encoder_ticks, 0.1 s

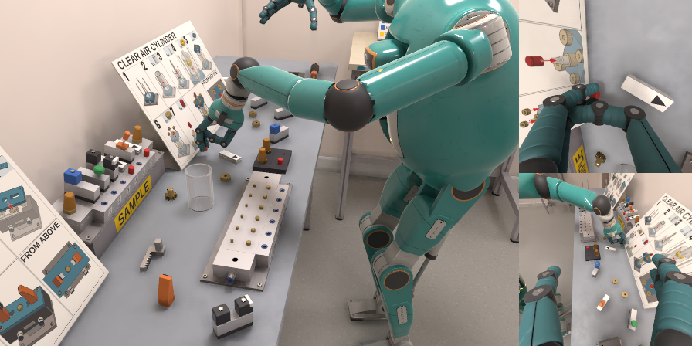R joints 39 70 5 134 101 -65 83, 388 -146 1141, 38 77 -52, 91 -40 8, 126, tips 0 -75 146, 12 74 147, -12 74 147. L joints 78 45 -65 88 -118 68 -140, 602 107 882, 40 -15 -90, -84 33 -43, 0, tips 0 -27 107, 12 -17 147, -12 -17 147. Torso joints 471. Base. Camera 512 1128 1438, -3 -85 -53, -100 3 0
2489,2843,2102,3571,3201,1303,2995,126,0,-75,146,12,74,147,-12,74,147,2933,2565,1308,3050,710,2821,450,0,0,-27,107,12,-17,147,-12,-17,147,471,0,0,2048

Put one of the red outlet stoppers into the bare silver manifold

2489,2843,2102,3571,3201,1304,2995,126,0,-75,146,12,74,147,-12,74,147,2957,2588,1327,3077,739,2852,469,0,0,-28,104,12,-14,146,-12,-14,147,471,0,0,2048
